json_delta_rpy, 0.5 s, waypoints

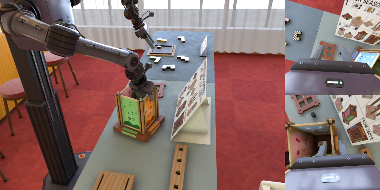R 532 -24 1004, 13 43 -89, 96 -28 0, 36. L 473 322 1134, 49 12 -87, 24 -97 0, 58. Base. Camera 828 -1044 1694, -25 80 -54, 96 27 -6

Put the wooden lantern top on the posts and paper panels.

{"right": {"position": {"x": 1.7, "y": -3.5, "z": 43.0}, "rotation": {"roll": 0.1, "pitch": 0.1, "yaw": -0.5}}, "left": {"position": {"x": -14.5, "y": 10.7, "z": -61.0}, "grip": 0.43}, "base": {"forward": 0.4, "left": 0.6, "turn_left": 0.0}}
